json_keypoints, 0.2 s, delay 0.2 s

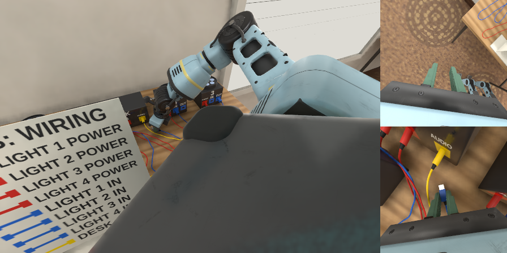R 529 -387 21, 33 7 -94, 21 -98 0, 14. L 289 570 331, 34 0 -94, -1 -100 0, 30. Base. Head -58 48. Camera 140 -67 566, 36 -57 -74, -85 -53 0
{"right": {"points": [489.1, -395.1, 134.4, 525.4, -370.0, 21.5, 532.4, -403.2, 21.5]}, "left": {"points": [247.3, 569.8, 443.9, 288.5, 544.8, 331.1, 288.8, 595.1, 331.3]}, "base": [0.0, 0.0, 0.000], "head": [-1.011, 0.838]}

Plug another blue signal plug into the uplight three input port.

{"right": {"points": [442.0, -431.4, 185.5, 482.8, -421.1, 72.6, 483.0, -441.1, 72.7]}, "left": {"points": [246.9, 570.0, 444.1, 288.1, 545.0, 331.4, 288.5, 595.4, 331.6]}, "base": [0.1, 0.0, 0.000]}
